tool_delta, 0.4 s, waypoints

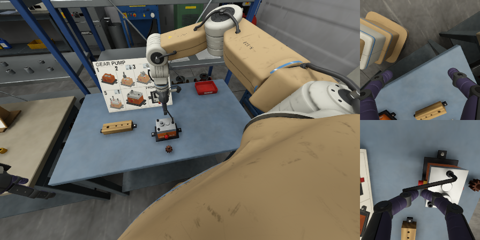R -79 475 429, -1 100 -1, 25 0 -97, 4, tips 0 -11 146, 0 10 147. L -428 408 60, 1 100 2, -95 0 32, 97, tips 0 57 146, 0 -56 146. Base. Head -41 52. Camera 599, 0 79 61, 100 -1 0

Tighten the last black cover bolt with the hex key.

R520495501501502520510t500491503i500500500 L499500500500500500499t500500500i500500500 E500500
